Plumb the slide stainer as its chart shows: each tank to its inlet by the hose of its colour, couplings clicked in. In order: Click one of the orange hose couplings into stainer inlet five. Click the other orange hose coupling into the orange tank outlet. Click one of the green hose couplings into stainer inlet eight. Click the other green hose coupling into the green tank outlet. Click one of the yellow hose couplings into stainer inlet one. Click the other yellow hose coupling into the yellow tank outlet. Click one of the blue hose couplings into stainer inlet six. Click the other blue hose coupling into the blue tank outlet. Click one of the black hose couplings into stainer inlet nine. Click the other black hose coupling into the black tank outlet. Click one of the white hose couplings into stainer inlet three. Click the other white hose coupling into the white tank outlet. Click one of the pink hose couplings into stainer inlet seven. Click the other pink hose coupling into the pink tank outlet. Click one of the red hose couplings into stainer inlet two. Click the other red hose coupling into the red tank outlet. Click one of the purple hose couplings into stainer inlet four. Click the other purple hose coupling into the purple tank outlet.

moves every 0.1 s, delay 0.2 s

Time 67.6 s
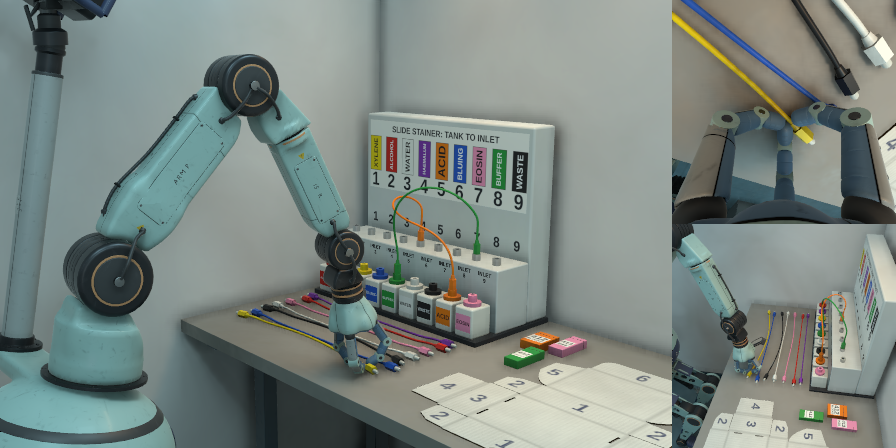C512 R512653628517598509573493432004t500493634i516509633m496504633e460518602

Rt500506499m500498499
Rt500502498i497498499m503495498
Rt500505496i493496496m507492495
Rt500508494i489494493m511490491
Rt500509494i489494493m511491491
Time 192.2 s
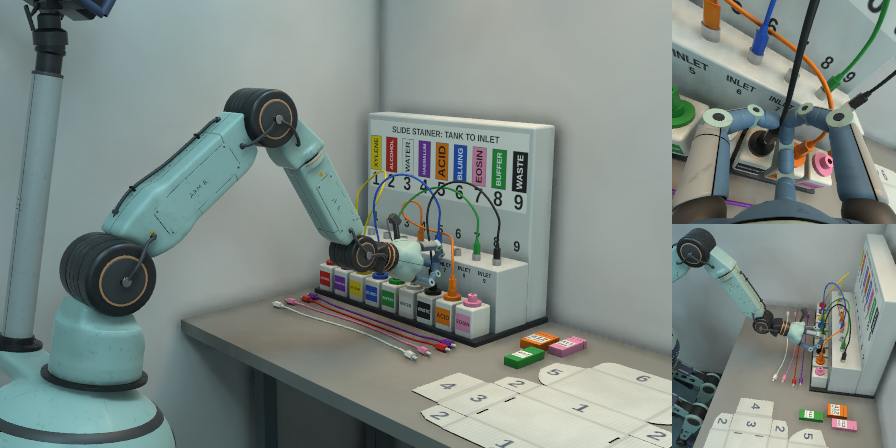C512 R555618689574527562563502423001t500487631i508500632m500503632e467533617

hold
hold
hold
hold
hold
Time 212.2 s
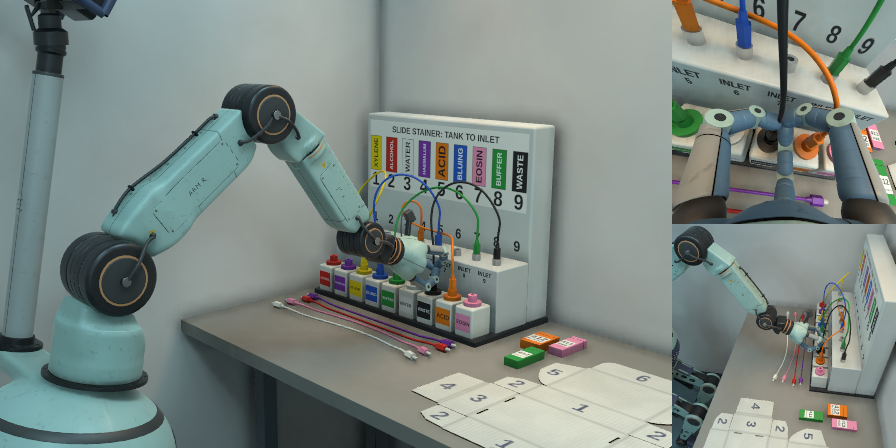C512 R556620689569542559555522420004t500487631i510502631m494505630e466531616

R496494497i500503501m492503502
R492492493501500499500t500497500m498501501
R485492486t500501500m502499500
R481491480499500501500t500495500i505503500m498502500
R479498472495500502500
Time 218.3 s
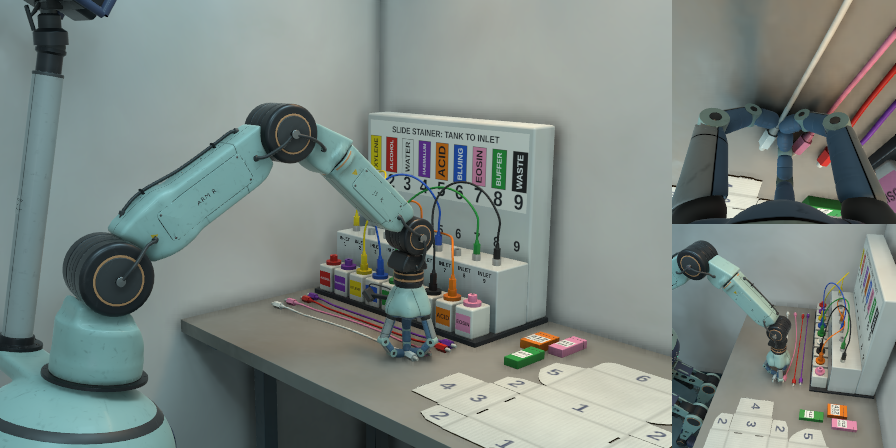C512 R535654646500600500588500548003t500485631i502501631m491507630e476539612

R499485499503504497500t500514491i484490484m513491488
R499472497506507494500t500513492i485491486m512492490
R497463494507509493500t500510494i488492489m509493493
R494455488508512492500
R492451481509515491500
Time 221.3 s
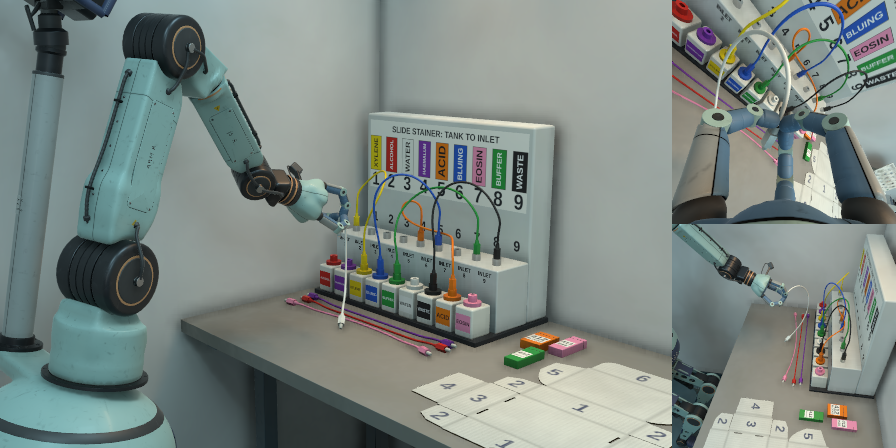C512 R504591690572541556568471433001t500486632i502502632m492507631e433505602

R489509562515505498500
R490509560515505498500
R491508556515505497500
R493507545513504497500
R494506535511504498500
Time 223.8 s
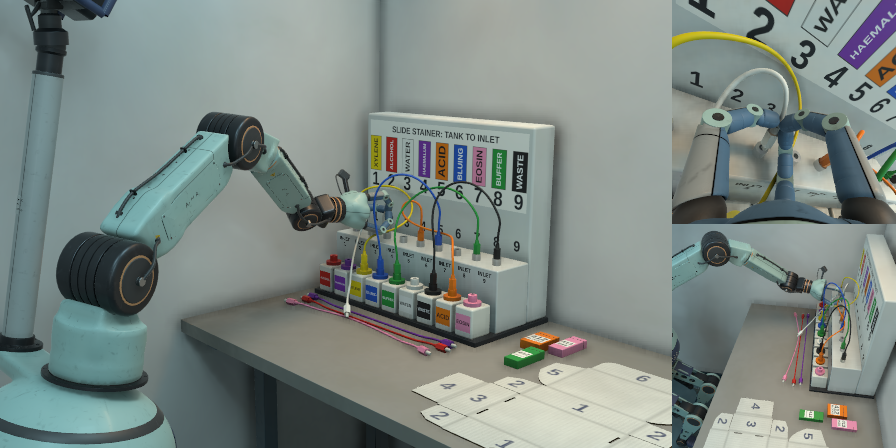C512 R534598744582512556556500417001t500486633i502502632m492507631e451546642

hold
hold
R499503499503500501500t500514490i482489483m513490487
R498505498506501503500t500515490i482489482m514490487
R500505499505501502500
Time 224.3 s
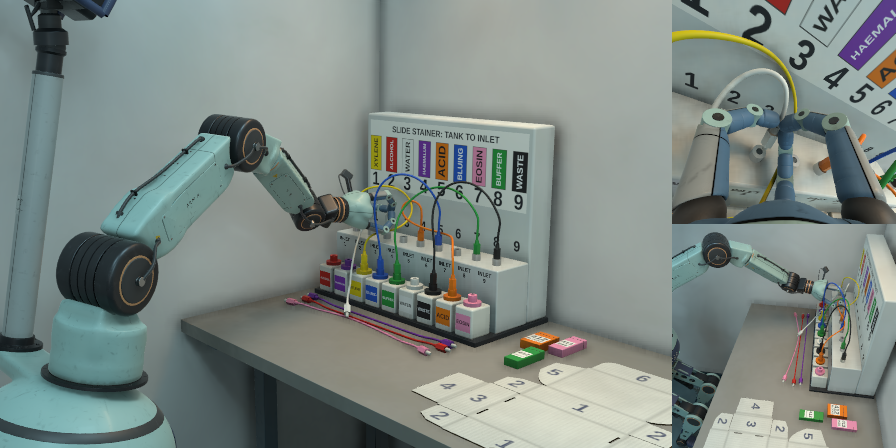C512 R534598744582511556556502417001t500486633i502502632m492507631e451547642

R502504500i481489482m514490486
R502505501
R501505501
R500506500
R499508499
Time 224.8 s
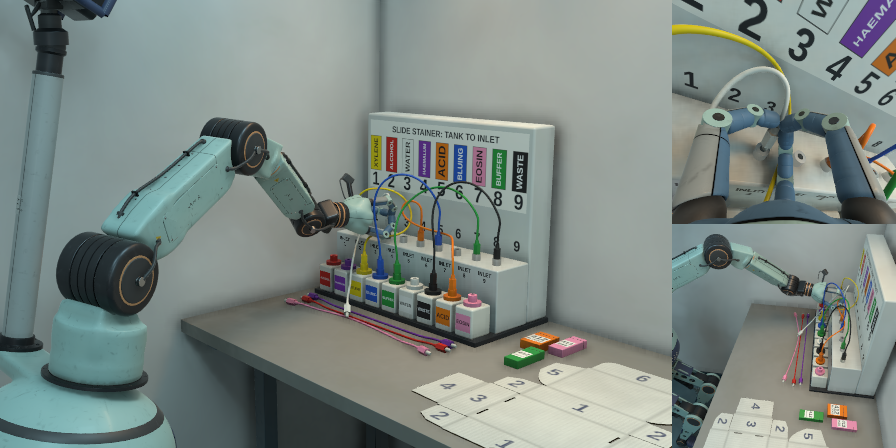C512 R535601744582510556555506417001t500486633i502502632m493507631e451549643

R499508500t500516488i479487479m516488484
Rt500518486i477486476m518487481
R500505500t500520485i476485473m520486479
hold
R500505500499500501500m520486478
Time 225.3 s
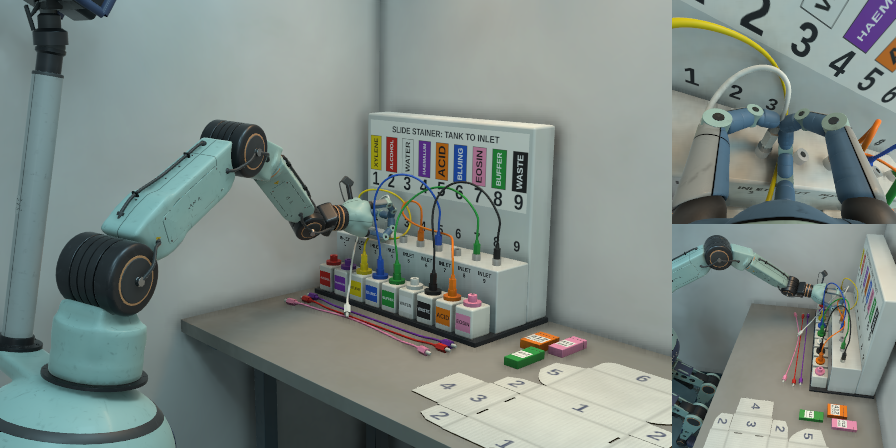C512 R534602744582510556555507417001t500486633i502501632m493506631e452549643

R500505499496500506500
R499507498492500511500
R498509498490500513500
R498513499490500513500
R498519500492500511500t500520484
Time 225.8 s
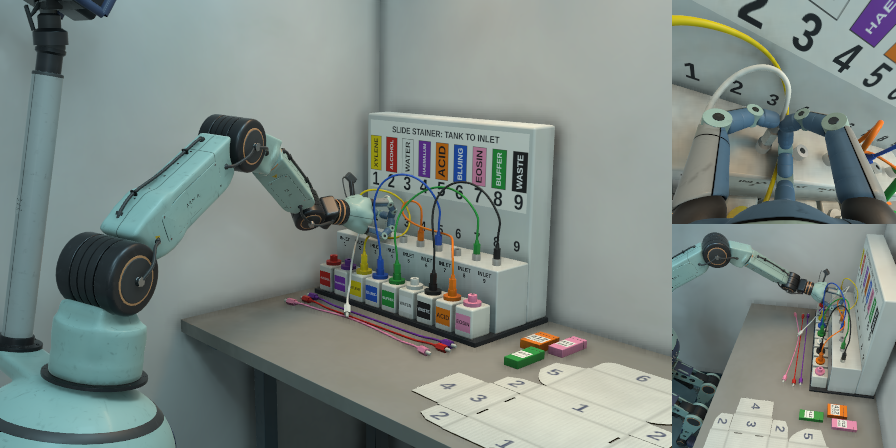C512 R534603743580524554554507416001t500486633i502501632m493506631e451546642

R498523501494499508500
R499521501496499505500
R500521501
hold
hold
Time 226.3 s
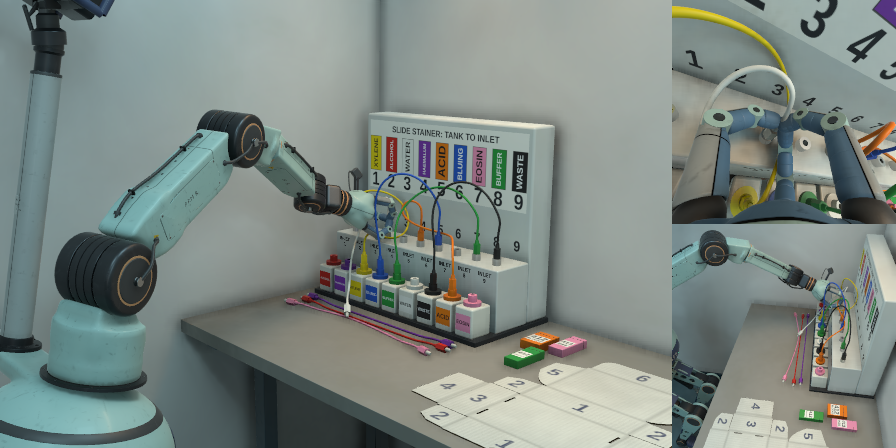C512 R534604743577537553554507416000t500487632i502500631m495505631e451545641

R500512501
R500504501
R500499501
R500497500
R500497500499500500500t500519485
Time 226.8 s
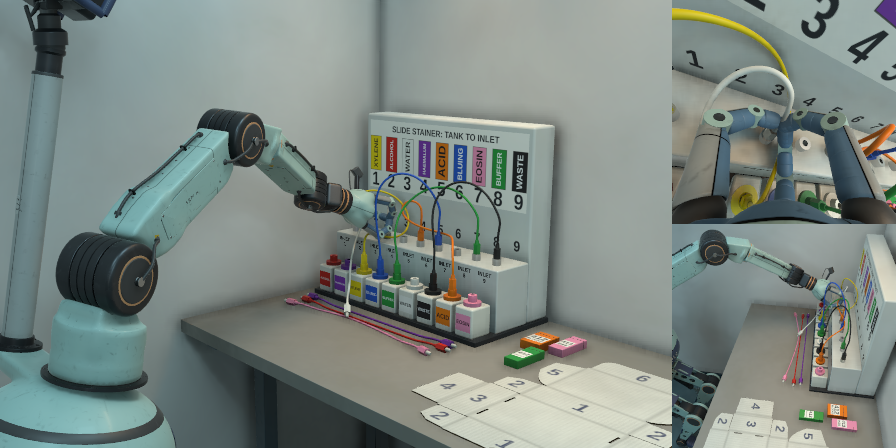C512 R534604744576539552554506416000t500488632i501499631m495505631e451544640

Rt500518487i478489478m517489481
Rt500519485i476488474m519488478
R499497499
R499498499t500519485m519487478
R500502499
R500505499i477487474
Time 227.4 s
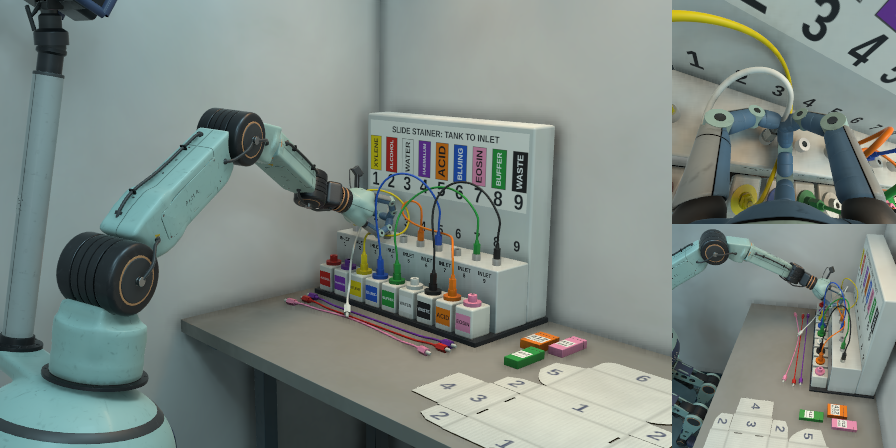C512 R534603744576539552554506416000t500488632i501500631m495505631e451544640

Rt500514489i484492483m513491485
R500503499t500504496i499501495m502497495
R500501499t500497500i511508501m492503501
R500499499t500496501i514509502m490503502
R500497499t500496502i516508503m490502503
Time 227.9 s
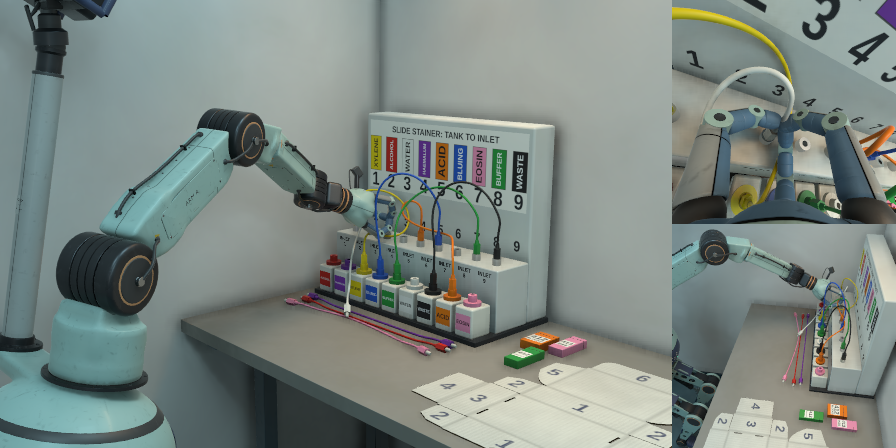C512 R534604744576539552554506416000t500487631i502502630m494507630e451544640

R499497499t500497501i511505502m492501502
R496498498i503501500m494501501
R492497496t500505500i496498500m502498501
R488495494m504498500
R485494494501500499500m505498500
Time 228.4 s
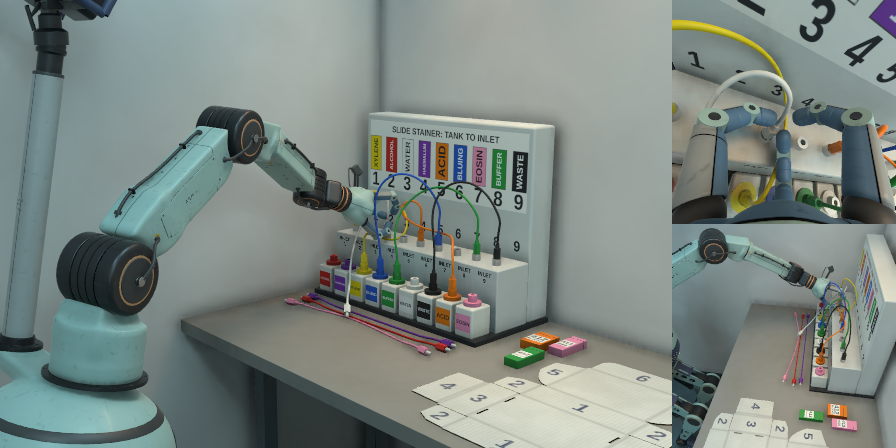C512 R532602743576539552554506416019t500483633i516509633m484509633e450541639

R486494496501500496500t500501499i499499499m502499499
R487494499502500494500t500505496i493496495m507496495
R487494501502500493500t500501500i497498500m502499500
R485493501502500493500t500504497i494496496m506496496
R477493500503500493500t500508495i490494492m511493492
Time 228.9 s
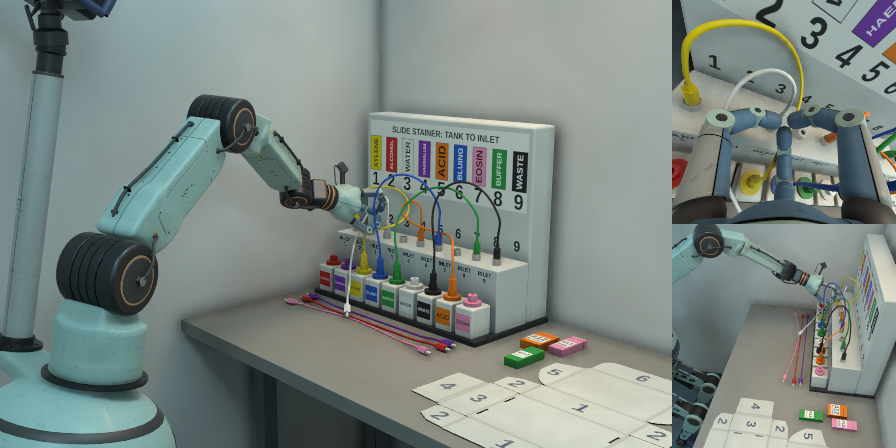C512 R524598741579530553555503416003t500490631i508505631m492505631e446537638

R469493498503500494500t500499501i501501502m498501502
R463494495m497502503
R463496493
R471498494
R480498496500500501500
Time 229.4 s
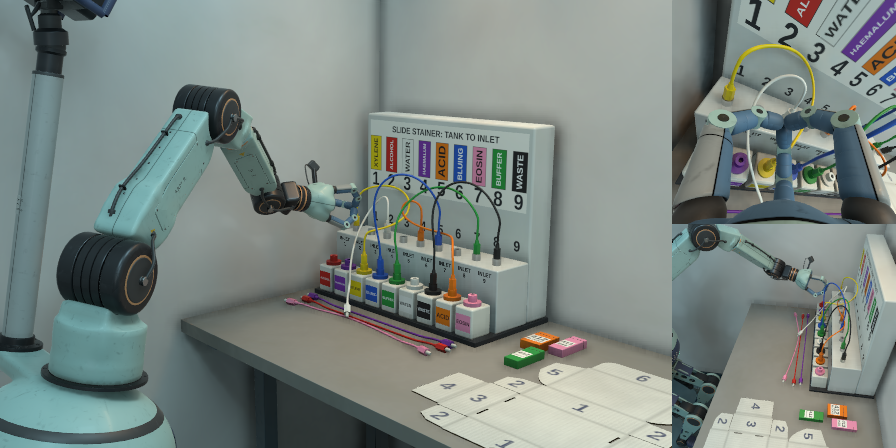C512 R508595739581523554555502417004t500490632i509505632m491505632e439531637

R491500498
R498500500
hold
hold
R492500498
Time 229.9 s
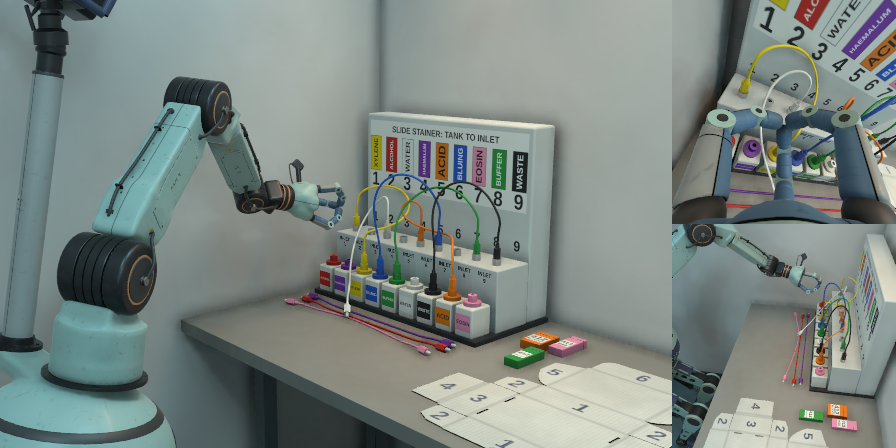C512 R503595738581524554555503417005t500490632i509505633m491505632e437529636

R483500495501501499500t500494500i505503500m495503500
R473503489500502500500t500486500i512507500m488507500
R467509482497501501500i511506500
R472518469491498502500t500492500
R484527459486496503500
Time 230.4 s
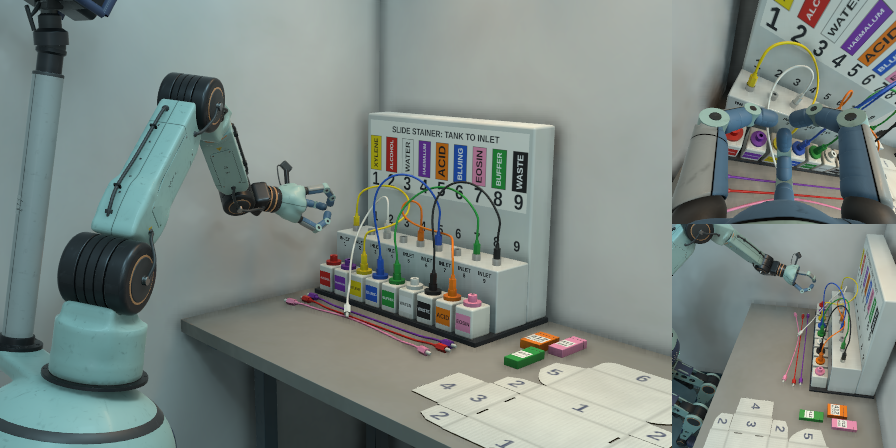C512 R491598732581526553554501416028t500477632i519511633m481511632e432526635

R499535456483494504500
R510541456480492506500
R520544459478489508500
R525544465478487510500
R526541472479485511500
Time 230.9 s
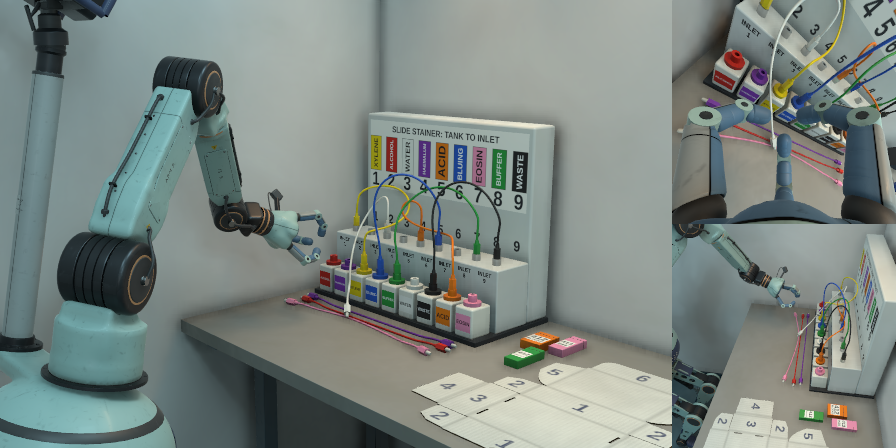C512 R492616711571548552566481427032t500476632i520512633m479512632e436519626

R524536480482483511500
R519530491486483510500
R514526499488484509500
R509522507490483508500
R506518512493483506500
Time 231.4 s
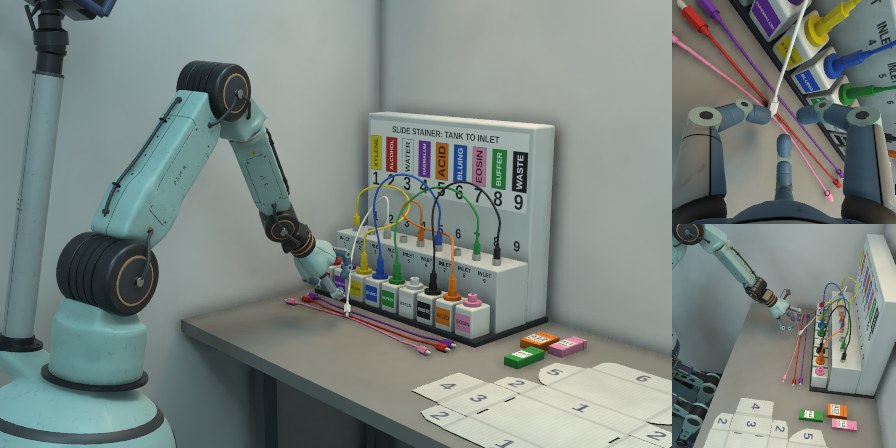C512 R503636703544575550588476458032t500476632i521512633m479512633e448523623

R504513512495485505500
R503509511496488504500
R501506508497491503500
R501504505498495501500
hold
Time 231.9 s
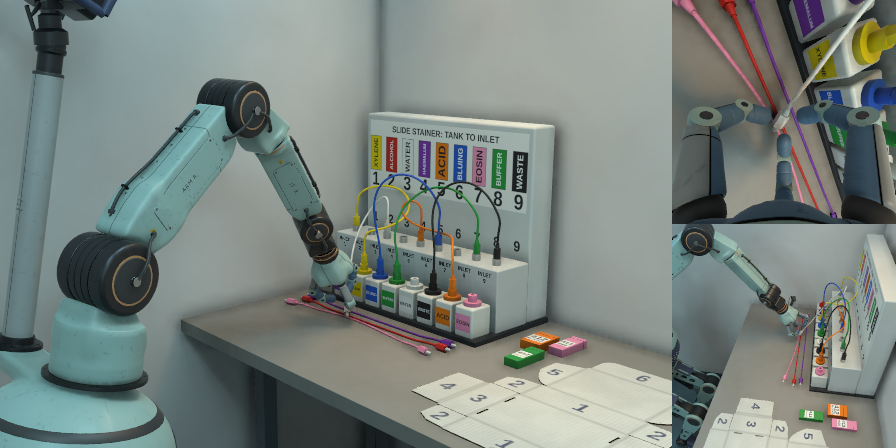C512 R504643708524583550597481485032t500476632i521512633m479512633e455530626

R500500501500499500500
hold
hold
R500500500500500501500
R500500501
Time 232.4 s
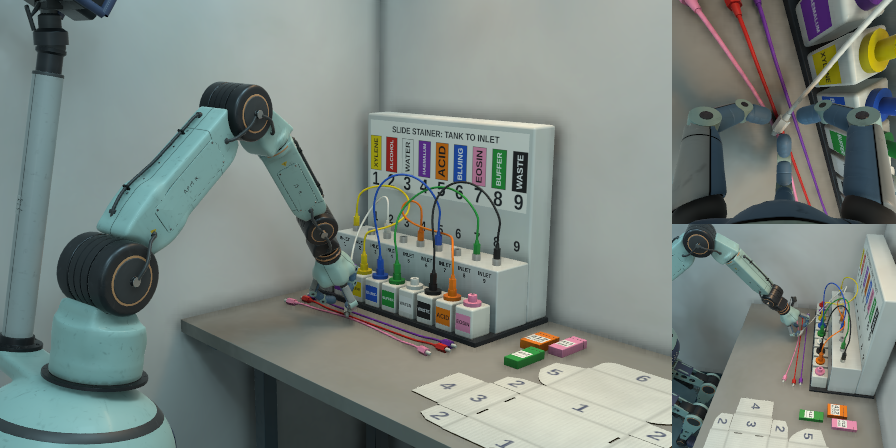C512 R504644709523583550597482486032t500476632i521512633m479512633e455531627

R501500501
R501500501499499501500
R501500500498499501500
R501500501
R501500501498500500500
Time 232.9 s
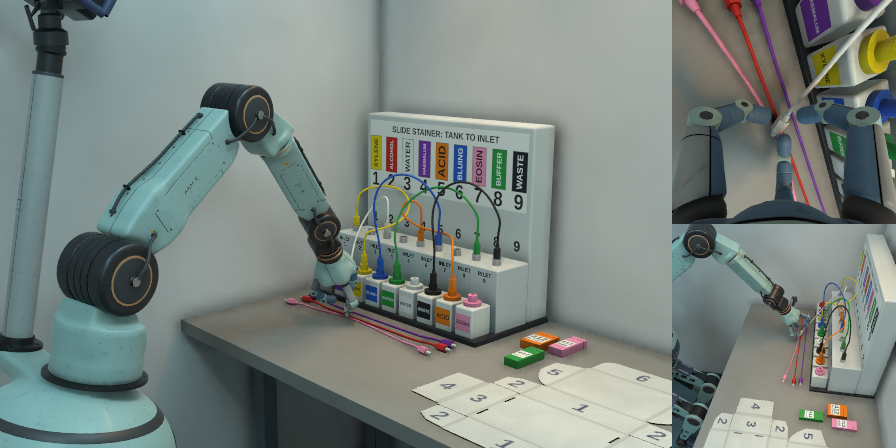C512 R505644709521584549598483487032t500476632i521512633m479512633e456531627

R501500501
R501500501498499500500
R502500501498499500500
R502500501498500500500
R501500501498500500500
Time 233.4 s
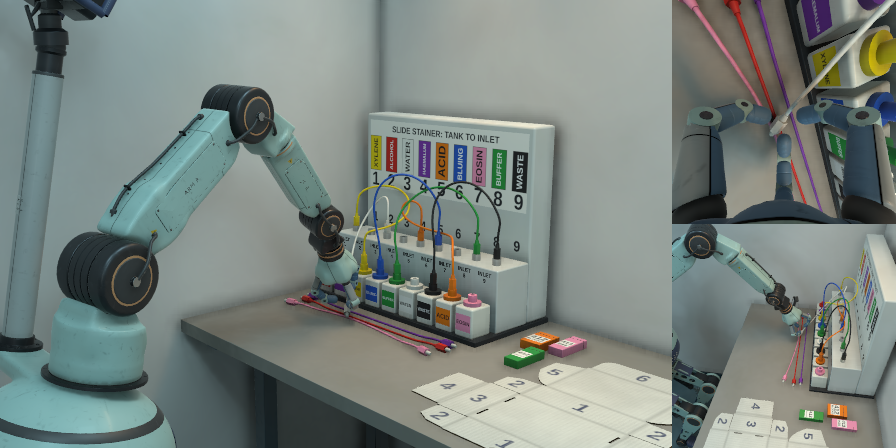C512 R506644710521586547598483489032t500476632i521512633m479512633e456532627

R501500502498500500500
R502500502497500500500
hold
R502501502498500499500
R503501503498500499500
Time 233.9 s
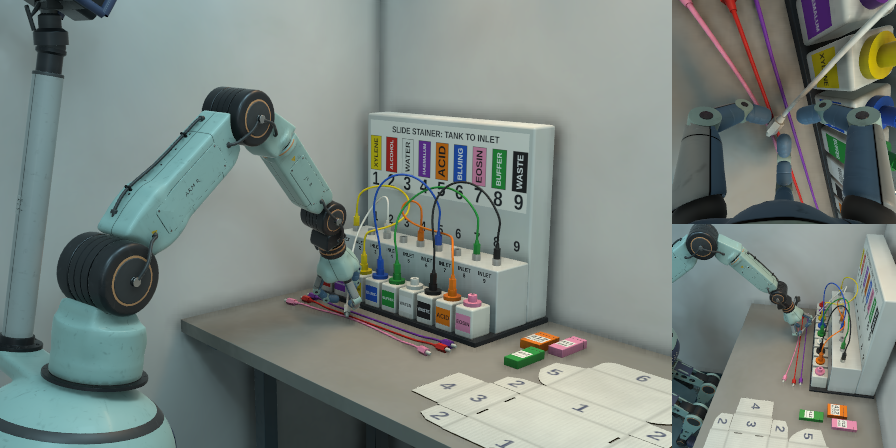C512 R506644710521588543598482489032t500476632i521512633m479512633e456533629

R503503504498500499500t500506500i495497500m505497500
R503506504t500501500i499499500m501499500
R503508505t500504498i495497497m504497497
R502506503t500504500i495497500m504497500
Rt500504500i496498500
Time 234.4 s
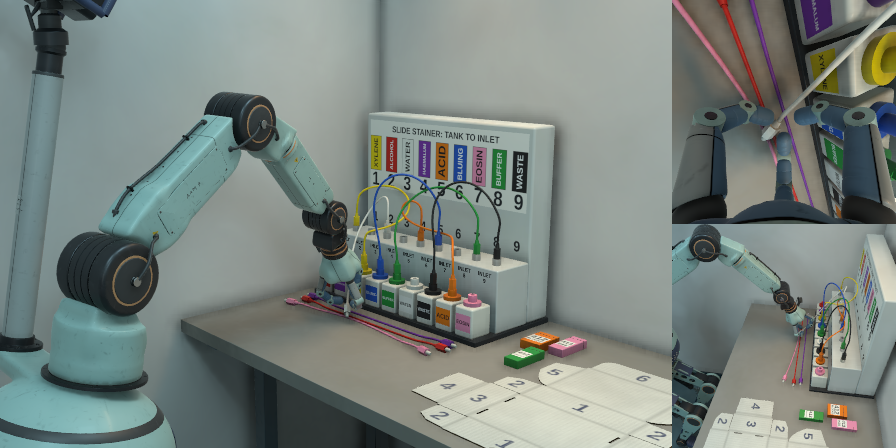C512 R508647712522589541598481490024t500479632i517510632m482510631e457536631

Rt500503501i497498501
Rt500503500i496498500m504498500
Rt500504500i496498500m504498500
Rt500504500i496498500m504498500
Rt500499500i496498500m499500500
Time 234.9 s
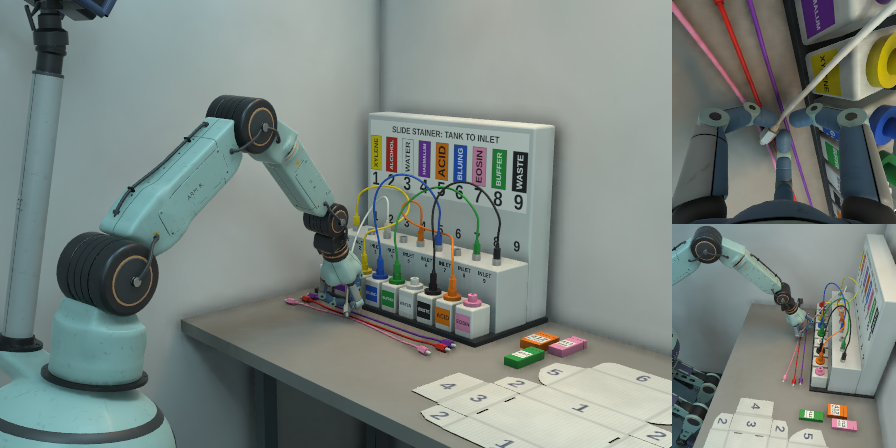C512 R508647712522589541598481490013t500485633i511507632m487508633e457537631

Ri496498500
Ri496498500
Ri496497500
Ri496497500
Ri496497500
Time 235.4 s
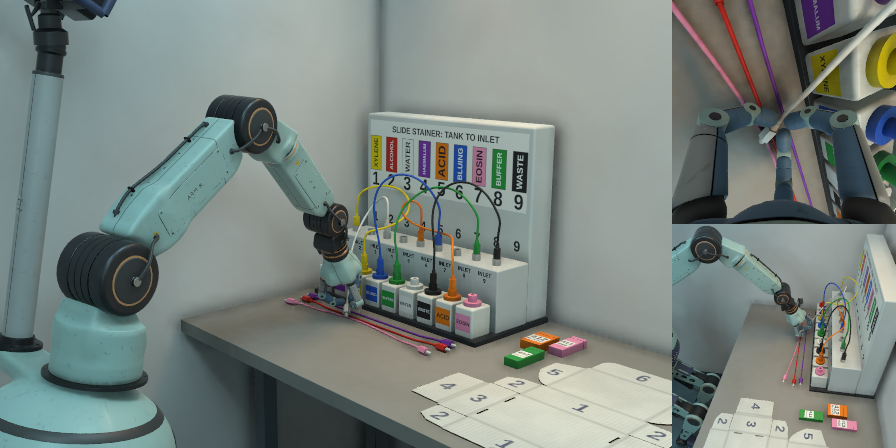C512 R508647712522589541598481490010t500483633i506503633m486508633e457537631

Ri495497500
Rt500502499i498499498m502499499
Rt500505498i495497496m506497497
Rt500506497i495497494m507496496
Rt500504498i496497496m505498497
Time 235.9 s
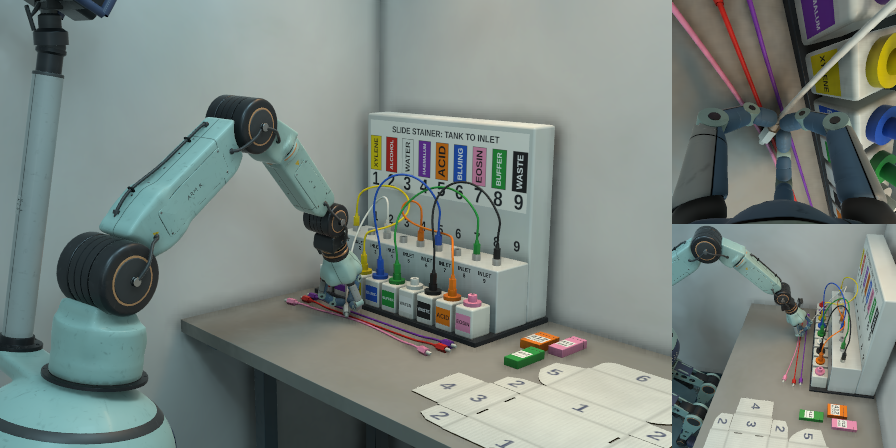C512 R508647712522589541598481490006t500484632i503502633m488507632e457537631

Rt500504498
Rm502499499
Ri495497496
Rt500504498m502498499
Rt500505498i495496496
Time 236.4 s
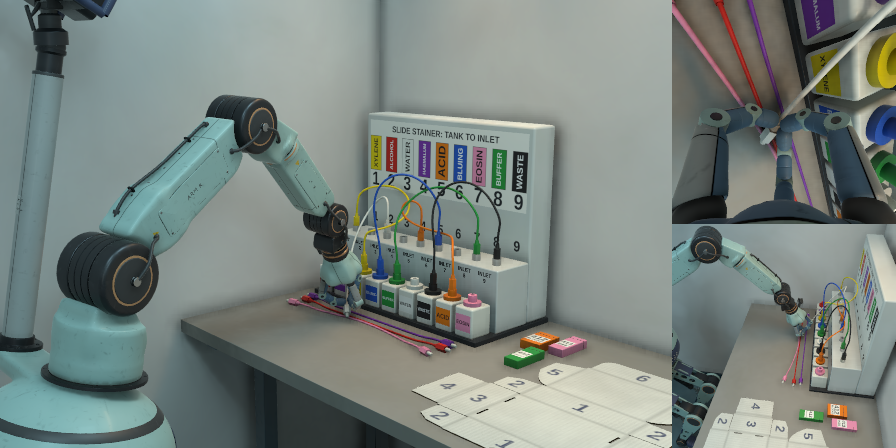C512 R508647712522589541598481490004t500485632i503502632m490506631e457537631

Ri494496496m503498498
Rt500504498i495496496m502498499
Rt500505497i494496495m503498498
Ri493495495m504497498
R500498500501501500500t500506497i493495494m505497497
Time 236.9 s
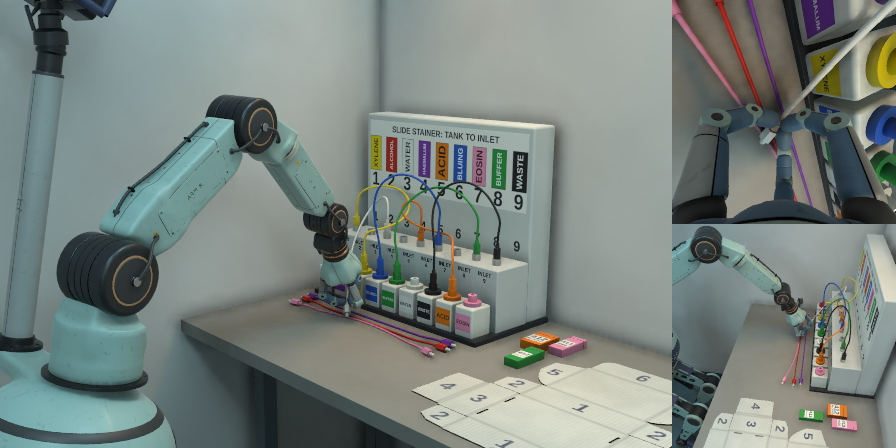C512 R508647712522589541598481490004t500485633i503503633m490506631e457537631

R499495499502502499500i492494493
R498489497504503499500t500507496i491494493m506496496
R497482495507505498500t500508496i490493492
R500475491509508497500t500508495i489493491m507495495
R505469485512511496500t500509494i489492490m508495494
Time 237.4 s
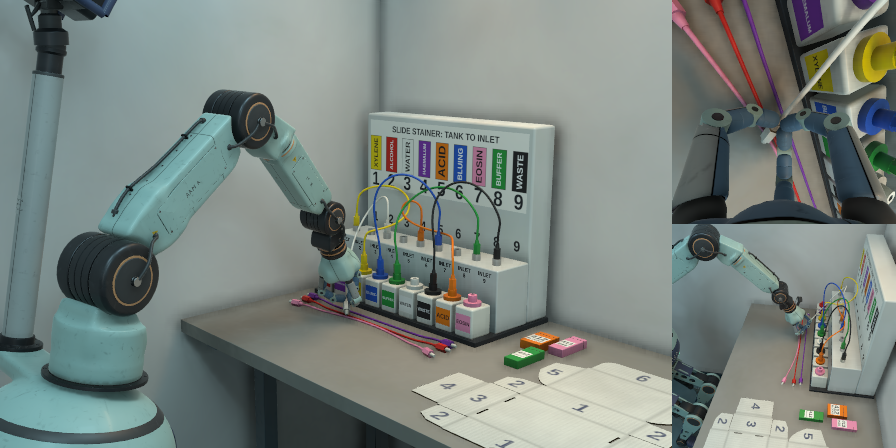C512 R508641711527585546596479482003t500486633i503503633m491506631e455532628

R513464479517515495500t500510494i488492489m509494493
R525463471521519494500i487491489
R534465467522521494500t500511493i486491488m510494492
R538468467523520493500i486491487m511493492
R540472473524519492500t500512492i485490486m511493491
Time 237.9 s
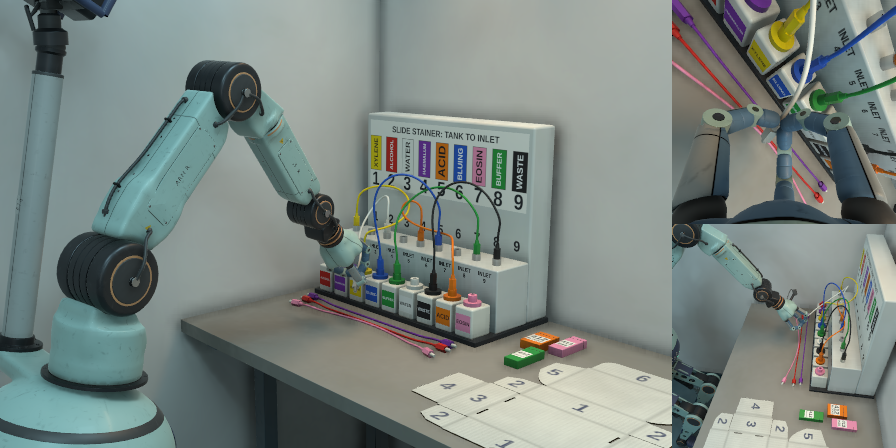C512 R520621697552561560582483446002t500486633i503503633m491506631e451519616

R542481487523516492500t500511493i486491488m510494492
R541492502521513492500t500508495i489493491m507496494
R537502515519509493500t500505497i493495495m503497498
R529507519516506494500m502498498
R519507515512504495500t500505497i494495495
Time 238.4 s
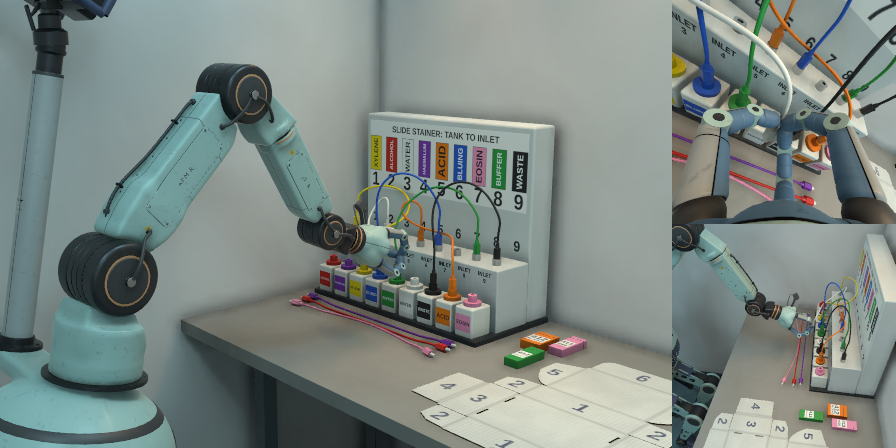C512 R541614695572529563565500424003t500486633i503503634m491506632e458525617

R510506510508502496500
R503503505i493495495m503497498
Ri493494494m504497497
Rt500501499i499498499m501499501
R500500500m503498501
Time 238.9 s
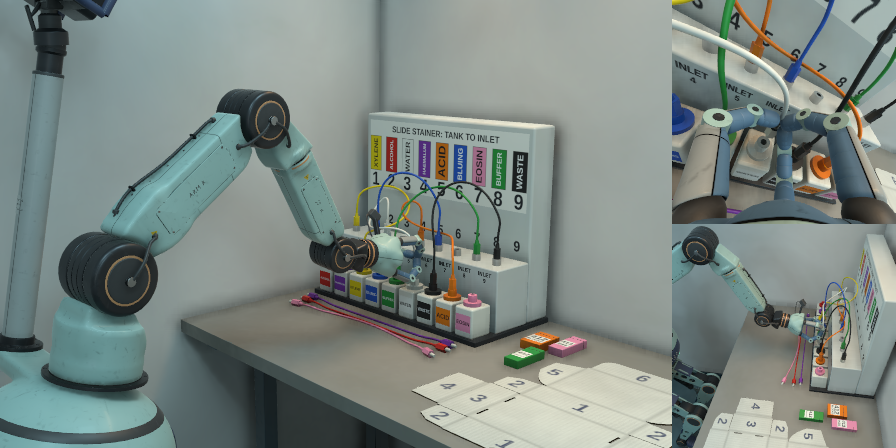C512 R545615699575519563563505423003t500486633i503503634m491506632e463534622

R500500500499500502500
R499500499497500506500m504497500
R499499499495500509500m505496499
R499501499496500508500m505496499
R500502499498500505500m506496499
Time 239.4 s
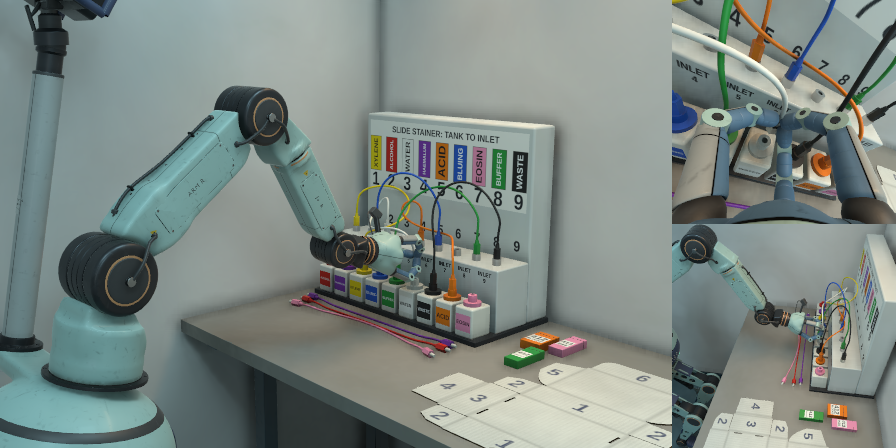C512 R545616699573528562563506423003t500485634i504502634m492505634e462531621

R501504500499500503500m506496498
R502505501m506496498
R502505501t500509495i487495490m511493490
R501505500t500516489i478490479m519488480
R499507499t500522483i472486469m525485470
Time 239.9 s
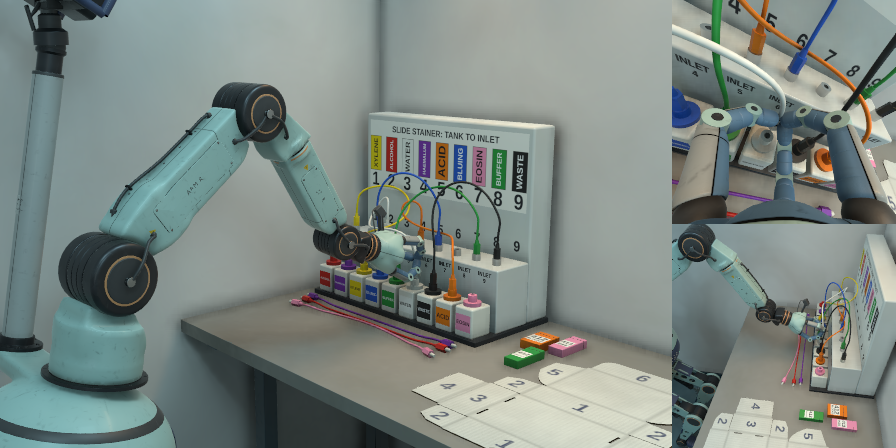C512 R546618699572533561563508423002t500485634i506501635m495504635e462531621

R499507499t500518486i475488474m522486476
R499504500t500515489i479490480m518489482
Rt500512492i482491484m516491486
Rt500510494i485493488m512492490
Rt500507496i488495492m509494493
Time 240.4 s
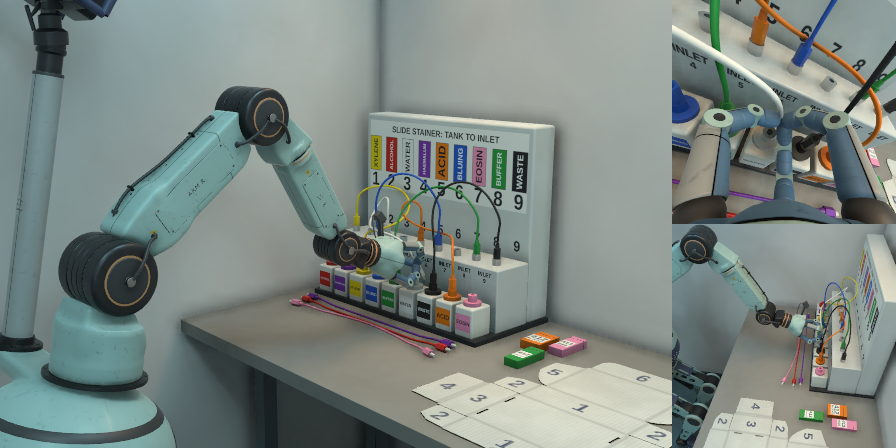C512 R545620699572533561563508423000t500487633i505501635m495503634e463532621

R501499500t500505497i491496494m506496495
R501493500
R499487500
R496487499
R494490498
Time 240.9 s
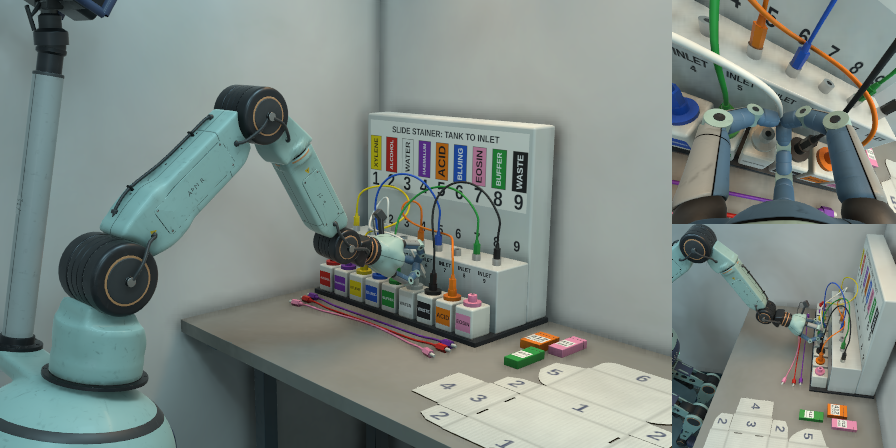C512 R545617699572532561563508423001t500486634i505501635m494503634e462531621

hold
hold
R500500500
hold
R499499499
R495499497
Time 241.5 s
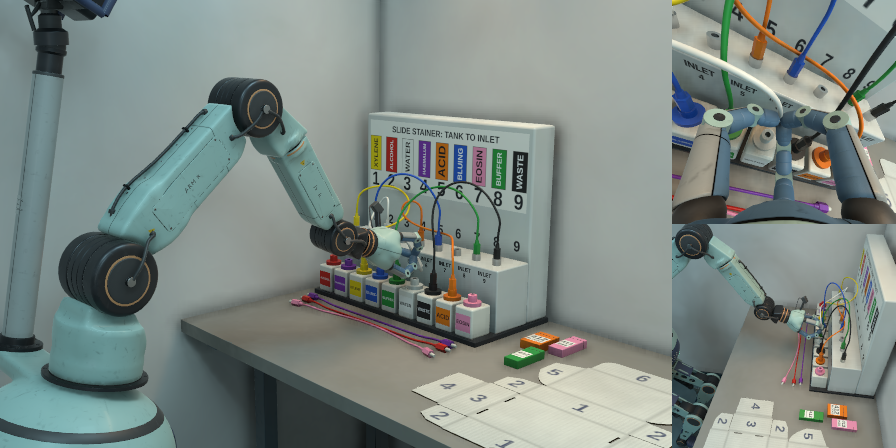C512 R544615698572533561563508423001t500486634i505501635m494503634e460528619

R490499493501501499500
R483498488
R477497485
R472500484499499501500
R469505485498498502500
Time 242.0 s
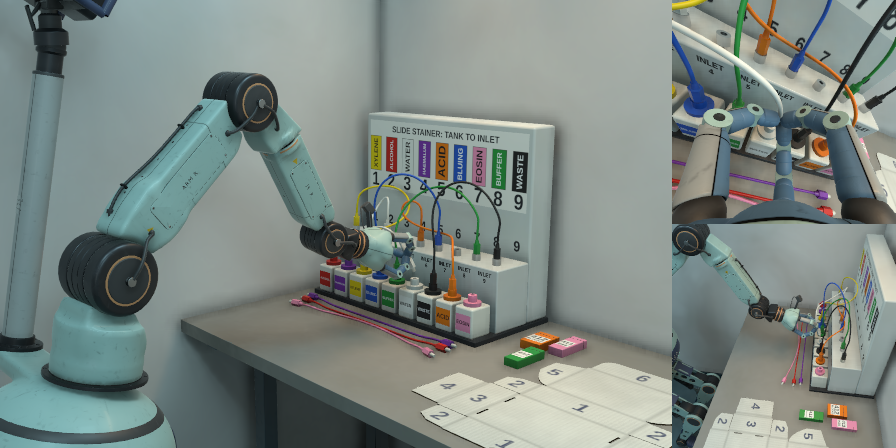C512 R536614693573531561562508422001t500486634i505501635m494503634e457524617

R467514490495496504500
R465521496492493506500
R466525501490490507500
R468527503489488508500
R471527504487487508500
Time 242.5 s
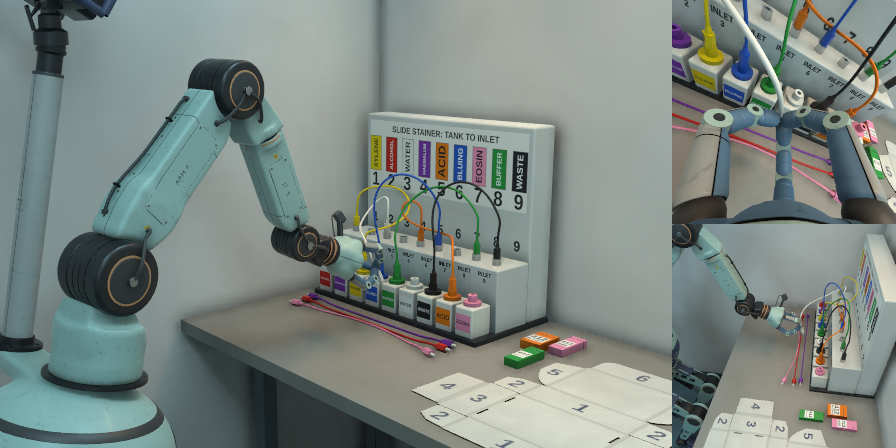C512 R516624689561546564571505430001t500486634i505501635m494503634e452520616

R475525504486487507500
R482521504487489505500
R489518503489491504500
R494515504490492503500
R496514504491493502500
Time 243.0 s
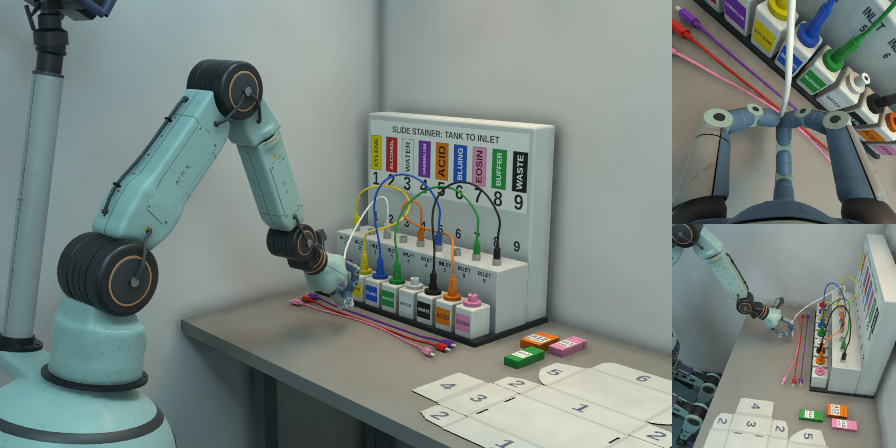C512 R506637692543566562583498445001t500486634i505501635m494503634e452521617

R497514504491494502500
R498513504491494501500
R500510503493495501500
R500508502494496501500i491497493
Rt500501497i497500495m501500497
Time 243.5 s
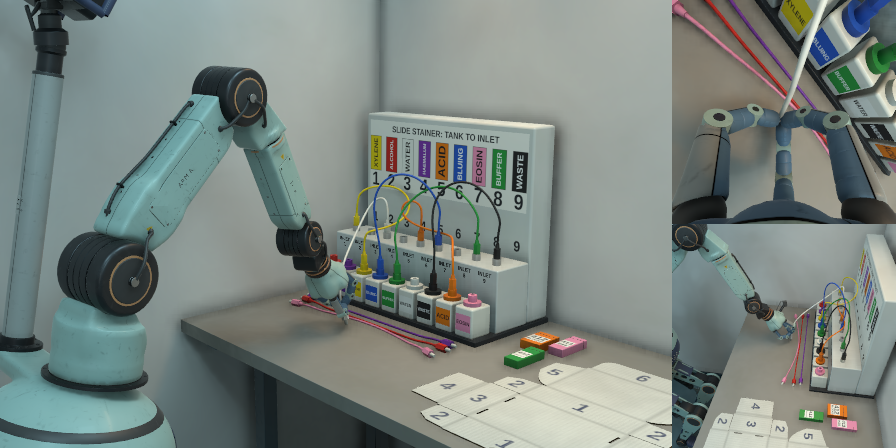C512 R505643694535575556589492454001t500486634i506501635m494503634e454524620

Rt500494499i508507497m491506499
Rt500490500i514510498m485509500
R500502500t500490500i514511499
Rt500495500i510506501
Ri504503500
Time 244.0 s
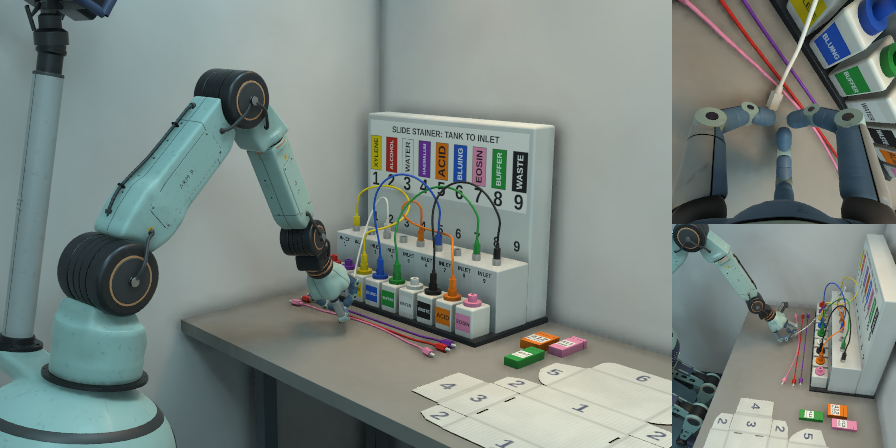C512 R504644693534577554589492456024t500478633i517509632m483510633e454525621

hold
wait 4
R500499500
R499497498
R496495495
R493495492
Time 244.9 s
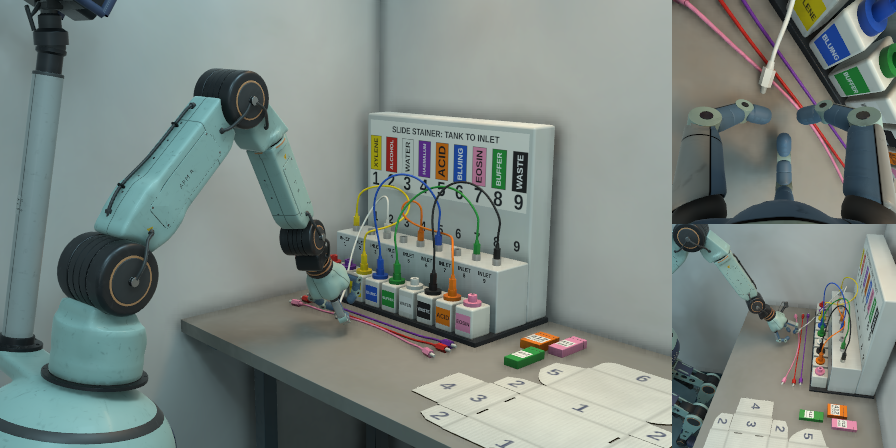C512 R504644693534577554589492456031t500476633i521512632m480512633e454524620

R490497491
R490500491
R491501492
R495501495
hold
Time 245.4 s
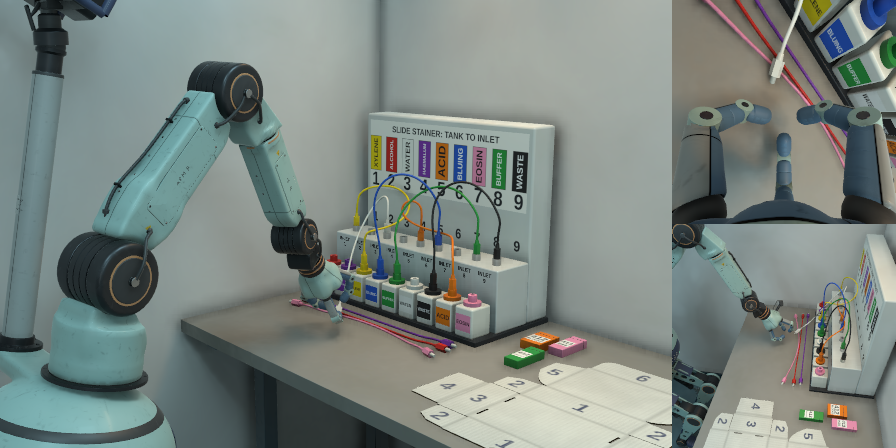C512 R500643689534577554589492456031t500476633i521512632m480512633e451521618

hold
R500500501
R500500505498498499500
R500500511495497499500
R500500520492495500500
R501499526490492501500
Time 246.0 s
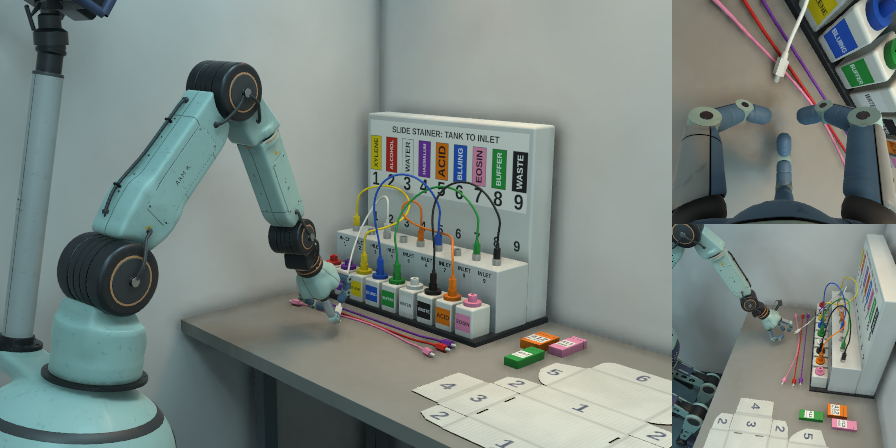C512 R499643692533579551591489459031t500476633i521512632m480512633e451521619

R502499528490491502500
R501499526492492503500
R500500522494492505500
R501502517496493505500
R502502511498495503500
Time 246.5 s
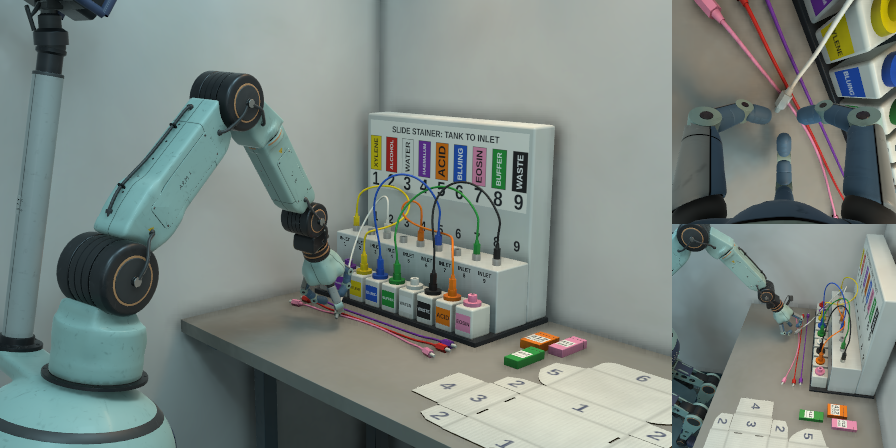C512 R499643704522588543596488474031t500476633i521512632m480512633e452527625

R502502507499497502500
hold
R500501501
hold
hold
